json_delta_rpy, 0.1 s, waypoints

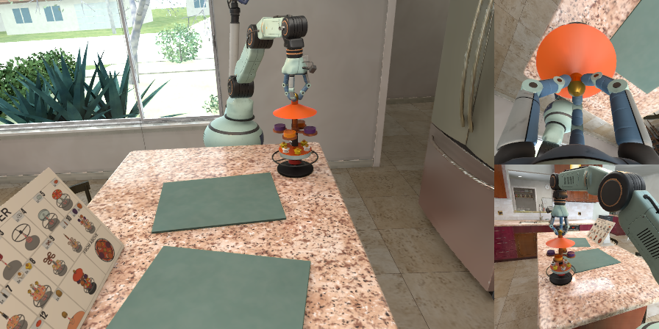R 217 -559 1226, 0 0 -100, -99 -17 0, 21, tips 0 -18 145, 16 7 145, -16 11 145. Base. Camera 85 -1934 1590, -4 91 -42, 100 2 -6

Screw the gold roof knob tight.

{"arm": {"position": {"x": -0.6, "y": -0.2, "z": 0.8}, "rotation": {"roll": 0.0, "pitch": 0.0, "yaw": -0.3}, "grip": 0.04, "thumb": {"thumb_x": 0.0, "thumb_y": 15.0, "thumb_z": -7.1}, "index": {"index_x": -20.9, "index_y": -5.7, "index_z": -11.0}, "middle": {"middle_x": 16.0, "middle_y": -14.0, "middle_z": -10.0}}, "base": {"forward": 0.2, "left": 0.0, "turn_left": 0.0}}
